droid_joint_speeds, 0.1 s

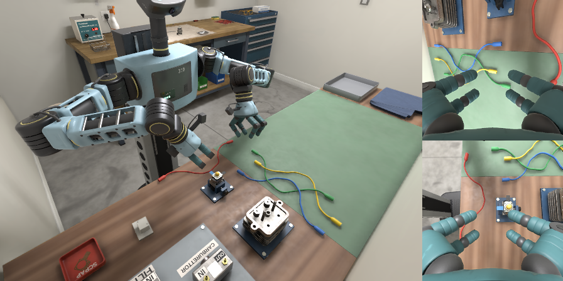R joints 94 67 -80 112 -65 77 -128, 443 -168 997, 5 51 -86, 100 -9 0, 44, tips 19 -30 114, 19 30 114, -19 30 114, -19 -30 114. L joints 75 34 -65 118 -115 94 -110, 475 49 967, 41 -20 -89, -90 5 -43, 43, tips 19 30 114, 19 -30 114, -19 -30 114, -19 30 114. Torso joints 621. Base. Camera 804 -509 1460, -53 57 -63, 72 69 2

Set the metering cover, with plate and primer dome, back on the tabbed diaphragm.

done
